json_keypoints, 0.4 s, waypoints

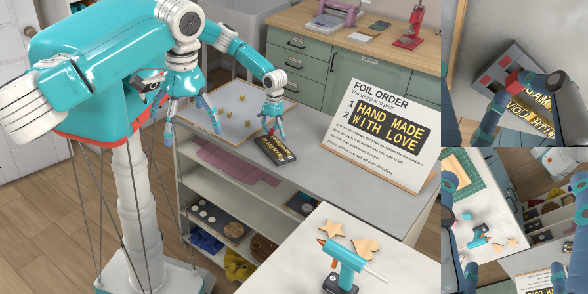R 381 -300 524, 0 0 -100, 0 100 0, 126, tips 0 -73 123, 72 0 123, 0 72 123, -72 0 123. L 403 400 61, 2 -1 -100, 67 74 0, 14, tips 0 14 123, 93 0 112, 0 -13 124, -93 0 112. Base. Camera 699 -923 990, -29 74 -61, 93 36 1
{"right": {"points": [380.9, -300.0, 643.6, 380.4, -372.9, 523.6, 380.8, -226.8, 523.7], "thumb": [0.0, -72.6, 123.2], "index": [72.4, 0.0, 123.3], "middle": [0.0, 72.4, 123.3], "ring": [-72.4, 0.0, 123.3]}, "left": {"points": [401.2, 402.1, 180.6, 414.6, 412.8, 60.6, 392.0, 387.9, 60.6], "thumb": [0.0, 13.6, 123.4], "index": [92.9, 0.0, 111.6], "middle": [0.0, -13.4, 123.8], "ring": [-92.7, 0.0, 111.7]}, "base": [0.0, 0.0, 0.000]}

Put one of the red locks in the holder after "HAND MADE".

{"right": {"points": [380.9, -299.9, 643.6, 380.4, -372.8, 523.5, 380.8, -226.7, 523.7], "ring": [-72.3, 0.0, 123.3]}, "left": {"points": [400.7, 401.9, 175.0, 409.7, 407.5, 55.1, 396.2, 392.7, 55.1], "thumb": [0.0, 9.7, 121.7], "index": [93.1, 0.0, 111.6], "middle": [0.0, -7.1, 120.9], "ring": [-93.5, 0.0, 111.2]}, "base": [0.1, 0.2, 0.000]}
